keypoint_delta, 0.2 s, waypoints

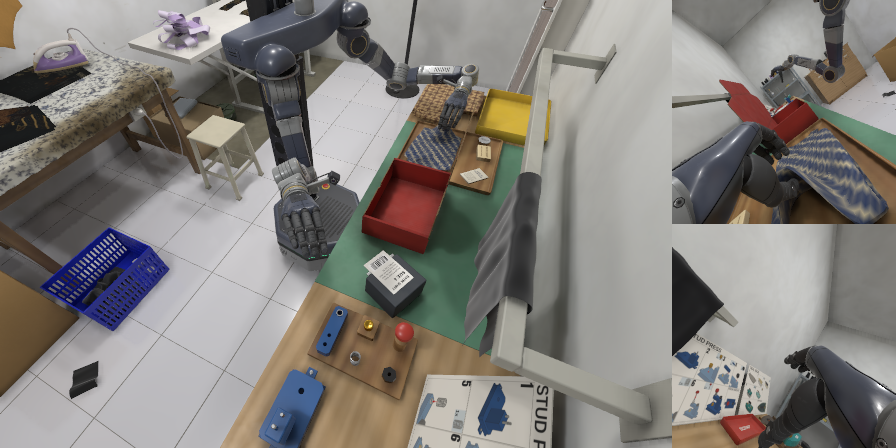R -49 529 351, 23 50 -83, 14 -87 -48, 96, tips 15 -12 123, 21 106 124, 4 106 125, -13 107 122, -28 104 102. L 404 735 1072, -26 85 -46, 42 53 73, 37, tips 15 -22 124, 21 -72 125, 4 -74 125, -12 -72 122, -28 -73 109. Base. Camera 817, -2 78 62, 100 2 0

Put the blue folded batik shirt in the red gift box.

R500500500t500500500i500500500r500500500 L501506503498495496509511514t500494500i500507500m500508500r500506500l500506500 B500500500
